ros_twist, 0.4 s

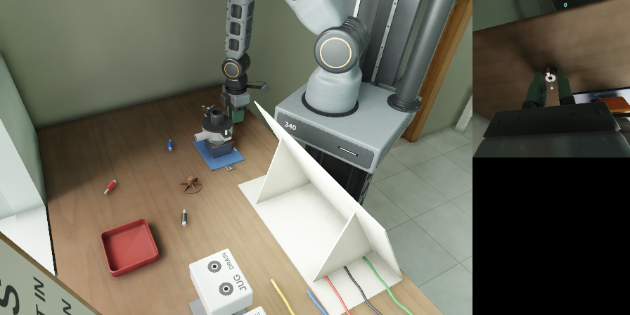R 116 -293 28, 0 -1 -100, 42 91 -1, 22. Base. Camera 904 331 722, -59 -47 -66, -62 78 1

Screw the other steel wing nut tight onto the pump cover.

twist: {linear: {x: 0.000, y: -0.001, z: -0.001}, angular: {x: 0.00, y: 0.00, z: 0.00}}
gripper: {position: 0.002}
cmd_vel: {linear: {x: 0.000, y: 0.000}, angular: {z: 0.000}}
